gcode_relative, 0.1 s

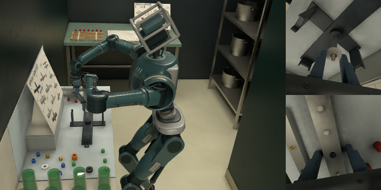R 470 -323 16, -1 -1 -100, -4 100 -1, 52. L 393 8 113, 13 -23 -96, 86 50 -1, 29. Base. Camera 311 1460 1043, -13 -86 -50, -99 12 6

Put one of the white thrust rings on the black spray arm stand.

T2 G91 G1 X0.0 Y0.0 Z-11.0 A0.0 B0.0 C0.0 S1.1
